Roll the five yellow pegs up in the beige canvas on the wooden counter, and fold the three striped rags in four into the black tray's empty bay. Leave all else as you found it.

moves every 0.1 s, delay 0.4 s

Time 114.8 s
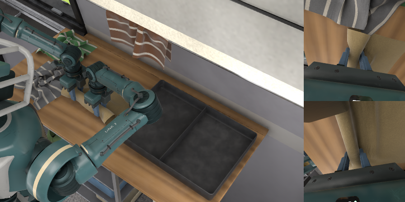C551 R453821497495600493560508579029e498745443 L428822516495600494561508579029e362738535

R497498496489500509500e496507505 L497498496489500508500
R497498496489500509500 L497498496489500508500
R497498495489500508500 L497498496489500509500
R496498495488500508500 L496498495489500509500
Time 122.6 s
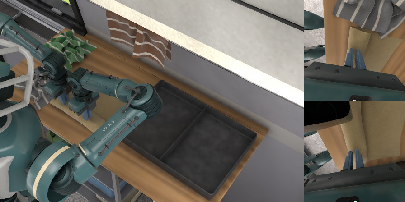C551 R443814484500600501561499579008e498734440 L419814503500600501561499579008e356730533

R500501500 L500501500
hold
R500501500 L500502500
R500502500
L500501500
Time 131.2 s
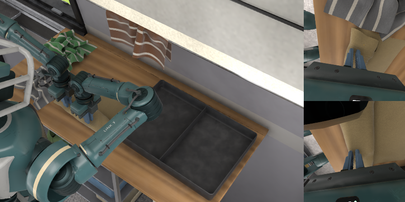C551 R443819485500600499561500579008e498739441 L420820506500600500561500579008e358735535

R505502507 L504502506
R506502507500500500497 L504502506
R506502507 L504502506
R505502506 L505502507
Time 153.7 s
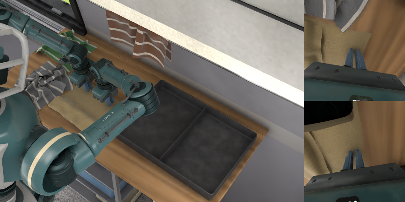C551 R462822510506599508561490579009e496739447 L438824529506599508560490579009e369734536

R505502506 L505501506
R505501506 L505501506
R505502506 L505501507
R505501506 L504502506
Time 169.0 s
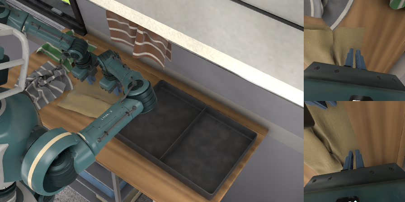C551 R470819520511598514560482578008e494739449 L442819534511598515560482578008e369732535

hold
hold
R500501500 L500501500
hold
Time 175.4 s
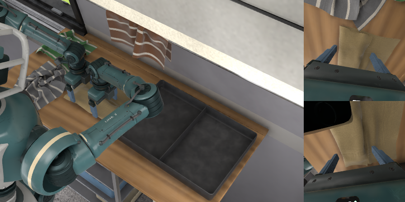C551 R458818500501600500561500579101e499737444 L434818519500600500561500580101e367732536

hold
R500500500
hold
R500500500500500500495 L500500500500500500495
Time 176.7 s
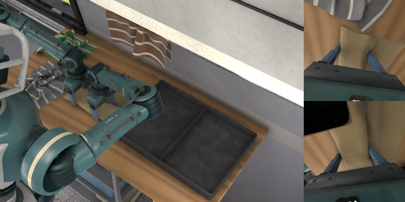C551 R456822499501600500561500579084e499740444 L432822517500600500561500580084e368735536

R498500497500500500491 L498500498500500500493
R498500497 L498500498
R498500498500500501495 L498500497500500500494
R498500498e499497501 L498500497
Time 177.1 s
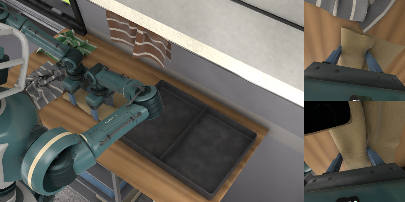C551 R456822498501600500561500579073e499740444 L432822516500600500561500580072e367734536

R498500497500500500494 L498500498500500500492
R498500497 L498500498
R498500497500500500494 L499500497500500500496
R498500497 L499500497
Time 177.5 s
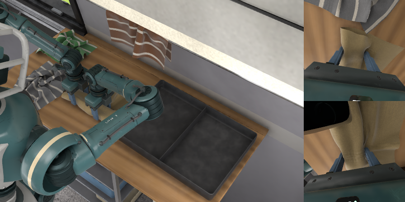C551 R455822497500600500561500579060e500740443 L431822515500600500561500580061e367734536

R498500498500500500494 L498500498500500500492
R498500498 L498500498
R498500497499500500492 L498500498500500500492
R498500497 L498500497
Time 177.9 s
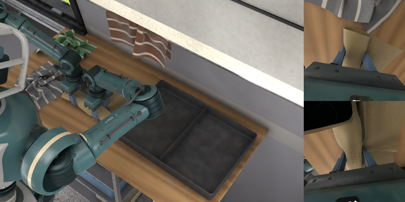C551 R454822496500600500561500579048e499739443 L430822514500600500561500580049e367734536

R502500502 L501499502
hold
hold
hold
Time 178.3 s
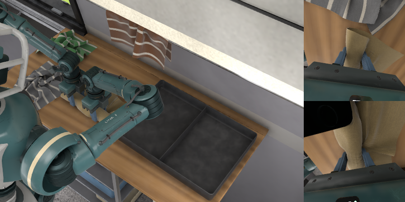C551 R452822494500600499561501580043e499739443 L428823512499600499561501579043e366734536

hold
L500500500500500500503
R500500500500500500497 L500500500500500500497
R499500499 L499501499500500500497
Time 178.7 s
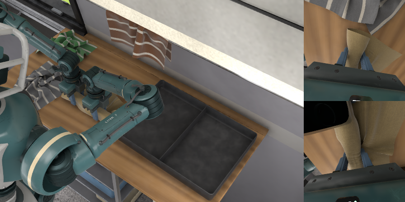C551 R453822494500600500561500579036e499739443 L429822512500600500561500580036e366734537

R498501499500500500497 L499502499500500500497
R499501499501500500497 L499502499
hold
R500500500500500501497 L500500500500500500497
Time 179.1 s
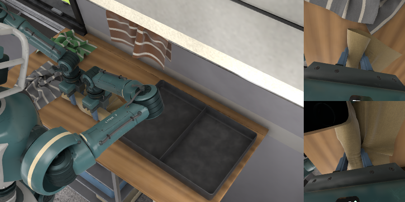C551 R453822494500600500561500579034e499739443 L429822512500600500561500580033e366734537

hold
R500501500500500500497 L500500500500500500497
hold
hold
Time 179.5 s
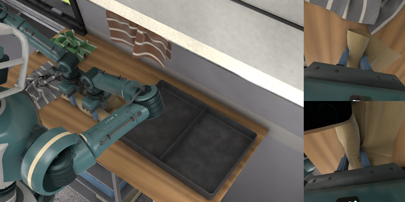C551 R452822494500600500561499579030e500739443 L428823512500600500561500580030e366734537

hold
hold
hold
hold
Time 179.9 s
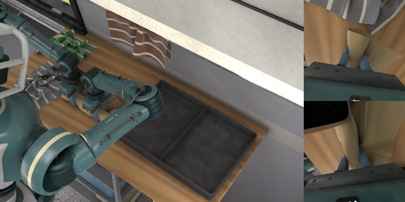C551 R452822494500600500561500579030e500739443 L428823512500600500561500579029e366734537

L500501500500500500497
hold
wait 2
R500500501499500500509
R500499501499500500518
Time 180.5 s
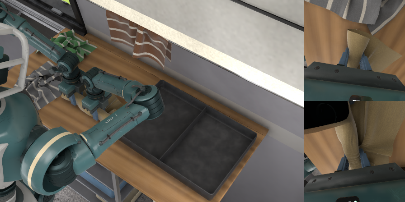C551 R452822494500600500561500579030e500739443 L428823512500600500561499579029e366734537

R500499501500500500500
hold
R501499500
hold
hold
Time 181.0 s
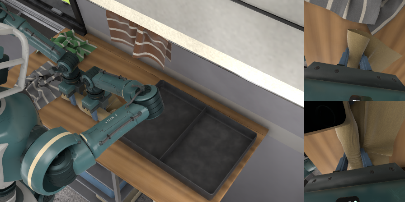C551 R452822494500600499561500579041e499739443 L428823512500600500561499579029e366734537

hold
R500491501
R500483501
R501480501
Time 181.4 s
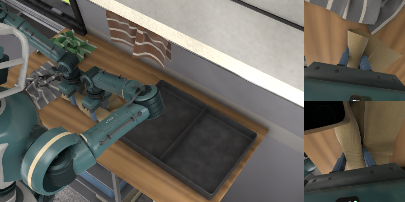C551 R452822494500600500561500579048e500739443 L428823512500600500561500580029e366734537

R502481500
R502484501
R503489502500500500492
R507496504501500499500
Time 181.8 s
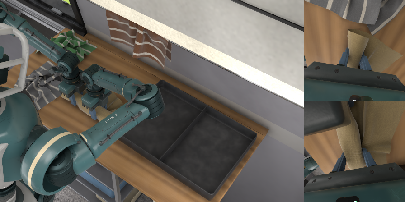C551 R452818494500600500561500579048e500737443 L428823512500600500561500580029e366734537

R512499507503500498486
R518500510503500498500e502497497
R522501513503500497492
R524501514503500497500
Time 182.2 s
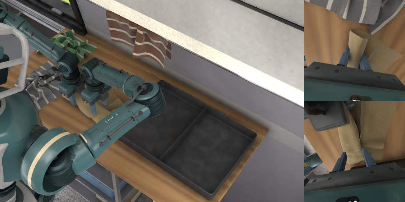C551 R453811494500600500561500579046e501734441 L428823512500600500561500579029e366734537

R524501513503500498493
R521502511504500497500
R518504509505500497494
R515508508505500496500
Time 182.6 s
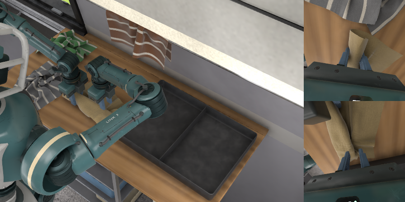C551 R461811499503600504561495579024e502733440 L428823512500600500561499579029e366734537

R513512507505500496500
R508514505504500497500
R505514503503500498500e499504502
R502514501502500498500
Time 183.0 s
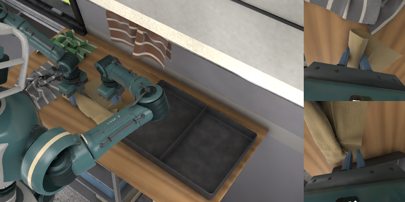C551 R470812504507599510560488579011e503734438 L428823512500600500561500579029e366734537

R500514500501500499503
hold
R500503500500500500495
hold
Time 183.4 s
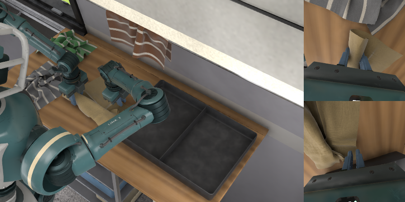C551 R474818506512598516560480578011e504736438 L428823512500600500561500579029e366734537

hold
hold
hold
hold
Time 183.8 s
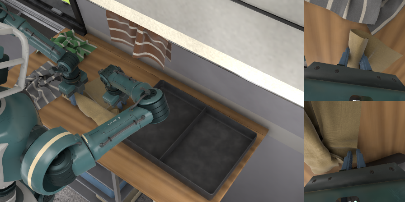C551 R474821506513598517560479578013e503738439 L428823512500600500561500579029e366734537

R500501500
R500502500
R500503500
R501503501
hold
R500503500
hold
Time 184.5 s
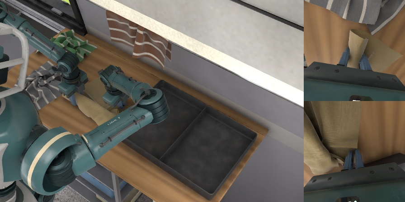C551 R474822506513598517560479578007e503738439 L428823512500600500561500579029e366734537

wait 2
R501502501
R503502503
R505502505
R505502505
R505501505
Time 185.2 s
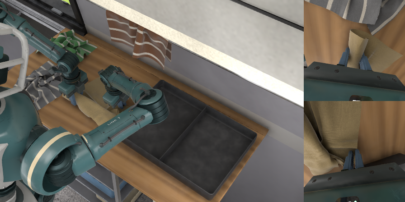C551 R474822506513598517560479578007e503738439 L428823512500600500561499579029e366734537

R505501506
R505501506
R504501505
R504501505
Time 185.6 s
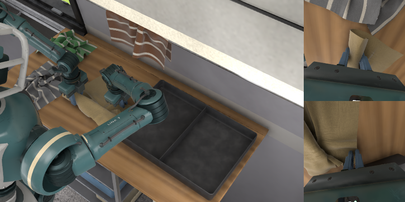C551 R475822508513598517559479578007e503739439 L428823512500600500561499579029e366734537

R504501506
R505501506
R505501506
R504501505
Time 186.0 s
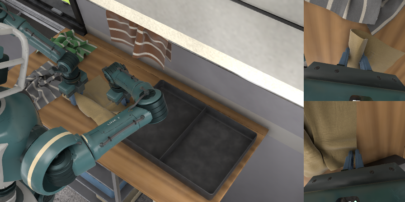C551 R477822510513598516560479578007e502739440 L428823512500600500561499579029e366734537

R504501505
R505501506
R505501506
R505501505
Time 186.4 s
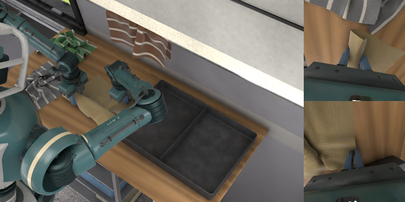C551 R479822512513598516560479578007e502740441 L428823512500600500561499579029e366734537

R505501505
R505501506
R504501506
R504501506
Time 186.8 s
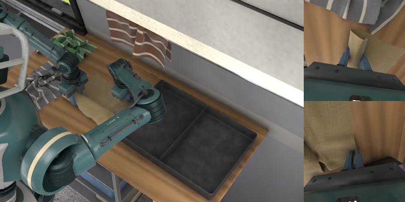C551 R481822515513598516559479578007e501741441 L428823512500600500561499579029e366734537

R504501506
R503501504
R502501502
hold
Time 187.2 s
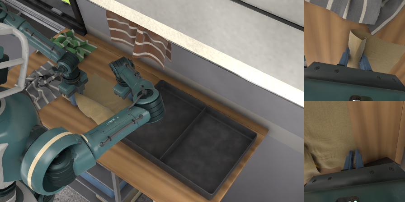C551 R483822517513598516560479578007e501742442 L428823512500600500561499579029e366734537

hold
hold
hold
hold
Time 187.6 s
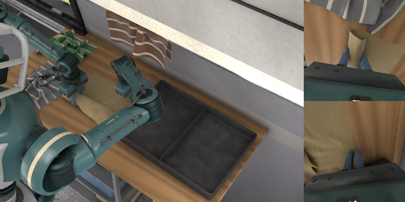C551 R484822519513598516560479578008e500742443 L428823512500600500561499580029e366734537

hold
hold
hold
hold
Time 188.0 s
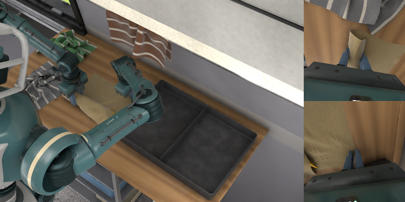C551 R484822519513598516560479578008e500742443 L428823512500600500561499580029e366734537

hold
L500500501500500500497
hold
hold
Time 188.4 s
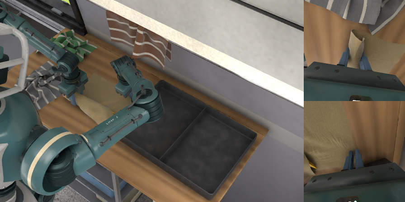C551 R484822519513598516560479578007e500742443 L428823512500600500561500579029e366734537

L501501500
R499497499500500500508
R496491498499500501500
R493485496499500501515
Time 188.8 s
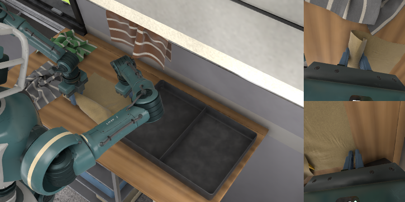C551 R484822519513598516560479578007e500742443 L428823512500600500561500579028e366734537

R491485494498500501500 L500500500500500500497
R489486492498500502514
R487488491497500502500
R484491489497500502518
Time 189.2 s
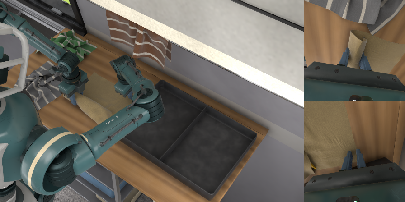C551 R484820518512598516560480578015e500742443 L428823512500600500561500579028e366734537

R481492487497500502500
R480492486497500502520e500492499
R479493485497500502500e499491500
R478495484497500503520
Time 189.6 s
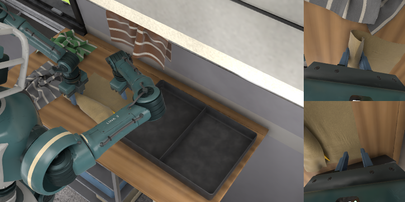C551 R479814515510599513560484578038e501738442 L428823512500600500561500579028e366734537

R479497484497500503500
R480499485497500502512
R481501485497500502500
R482502486497500502507
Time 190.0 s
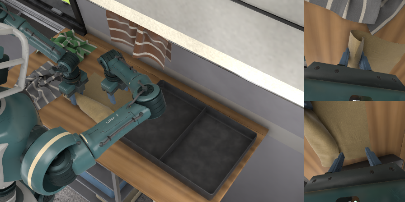C551 R470811509507599509560489579067e501735441 L428823512500600500561500579028e366734537

R484504487497500502500
R485505488498500502505e499499501
R486505488498500502500
R490503492
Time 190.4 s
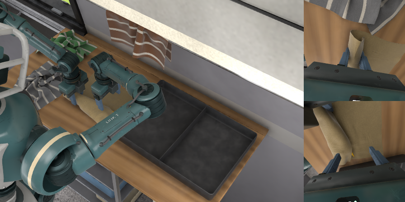C551 R461810502504600504561494579087e501734441 L428823512500600500561500579028e366734537

R495502496499500501500
hold
hold
hold
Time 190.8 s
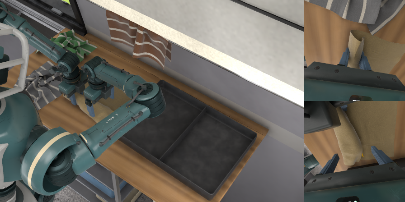C551 R455812497501600501561499579099e501735442 L428823512500600500561500579028e366734537

R500503500
R500506500
R500510500
R500512500
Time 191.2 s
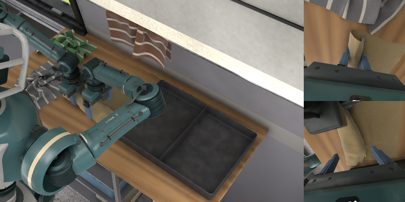C551 R453813495500600500561500579099e501735442 L428823512500600500561500579028e366734537

R500513499
R500513499
R500511500
R500508500
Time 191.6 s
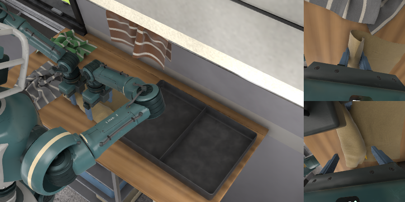C551 R453816495500600500561500579099e500736442 L428823512500600500561500579028e366734537

hold
hold
hold
R500500500500500500494
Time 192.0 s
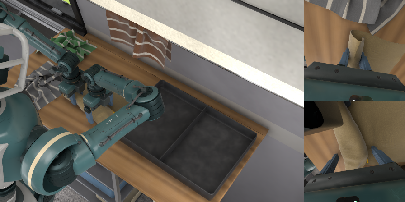C551 R453821495500600500561500579099e500740443 L428823512500600500561500579028e366734537

hold
hold
R499500500
R499500500500500500493
hold
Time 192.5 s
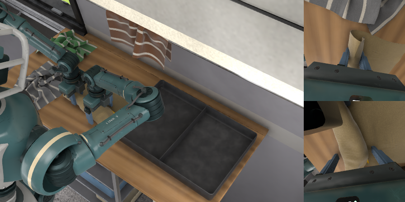C551 R453821495500600500561500579099e500740443 L428823512500600500561500579028e366734537

R500500499
hold
R500500500500500500493
R500500500
